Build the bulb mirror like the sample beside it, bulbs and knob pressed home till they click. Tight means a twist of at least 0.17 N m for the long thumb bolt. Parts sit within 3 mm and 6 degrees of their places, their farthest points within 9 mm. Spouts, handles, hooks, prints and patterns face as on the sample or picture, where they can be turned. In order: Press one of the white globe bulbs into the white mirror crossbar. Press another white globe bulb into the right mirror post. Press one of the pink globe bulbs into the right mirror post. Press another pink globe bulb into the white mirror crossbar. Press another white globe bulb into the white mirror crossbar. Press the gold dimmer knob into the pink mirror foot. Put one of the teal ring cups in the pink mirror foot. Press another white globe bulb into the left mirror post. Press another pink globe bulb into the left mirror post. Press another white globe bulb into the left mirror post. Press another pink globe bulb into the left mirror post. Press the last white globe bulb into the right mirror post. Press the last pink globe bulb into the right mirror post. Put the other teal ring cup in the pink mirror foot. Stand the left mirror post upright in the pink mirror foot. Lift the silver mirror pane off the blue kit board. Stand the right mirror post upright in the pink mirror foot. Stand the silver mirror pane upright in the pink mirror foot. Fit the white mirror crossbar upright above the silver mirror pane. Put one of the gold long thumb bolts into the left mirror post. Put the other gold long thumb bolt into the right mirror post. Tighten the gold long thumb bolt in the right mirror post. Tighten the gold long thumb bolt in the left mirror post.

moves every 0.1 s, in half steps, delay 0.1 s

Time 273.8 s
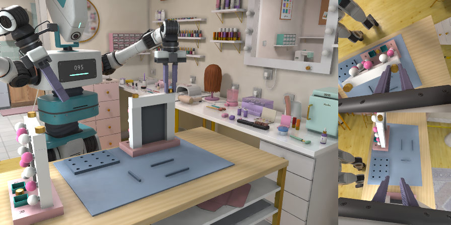C515 R419550480537590522550500413033e327509493 L504561563500600500599500514023e482508634

L501500502500602500500
L501500502500602500500
L501500502500600500500
L501500502500600500500
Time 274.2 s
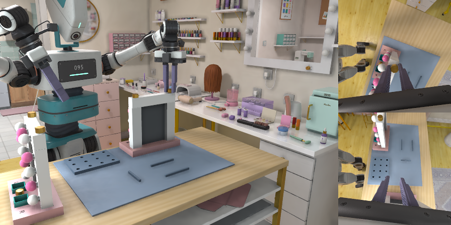C515 R419550480538590522550500413033e327509493 L504561563500600500585500448023e483510634

L501500502500602500500e502506504
L501500502500602500500
L501500502500602500500
L501500502500602500500
